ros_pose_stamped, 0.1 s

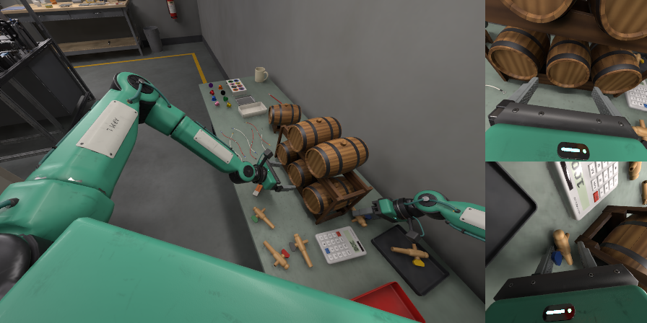R 511 -349 31, 5 55 -83, -16 83 54, 46. L 568 -38 104, 49 -73 -47, -83 -55 0, 110. Base. Camera 130 19 678, 62 17 -77, 26 -96 0
right_pose: {position: {x: 0.5114, y: -0.3495, z: 0.0309}, orientation: {x: -0.070, y: 0.955, z: 0.285, w: 0.047}}
right_gripper: {position: 0.0464}
left_pose: {position: {x: 0.5678, y: -0.0378, z: 0.1041}, orientation: {x: 0.756, y: -0.405, z: 0.453, w: 0.242}}
left_gripper: {position: 0.1100}
base: {forward: 0.0000, left: 0.0000, turn_left: 0.000}

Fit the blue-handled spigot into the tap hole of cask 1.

right_pose: {position: {x: 0.5146, y: -0.3650, z: 0.0366}, orientation: {x: -0.070, y: 0.955, z: 0.283, w: 0.046}}
left_pose: {position: {x: 0.5678, y: -0.0380, z: 0.1043}, orientation: {x: 0.756, y: -0.405, z: 0.453, w: 0.242}}
base: {forward: -0.0001, left: 0.0001, turn_left: 0.000}
